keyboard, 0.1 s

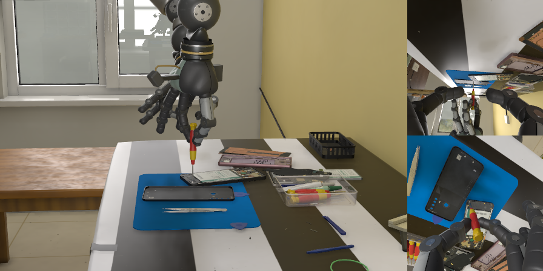R -19 251 1098, -4 100 8, -60 -9 80, 5, tips 0 -13 144, 23 78 145, 0 11 146, -23 78 145. L -33 263 1324, 4 71 -71, 100 0 5, 29, tips 0 24 129, 23 -102 129, 0 -23 131, -23 -103 129. Base. Camera 1051, 0 22 97, 100 0 0

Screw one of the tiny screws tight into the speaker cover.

R> d1 s1 e12 x5
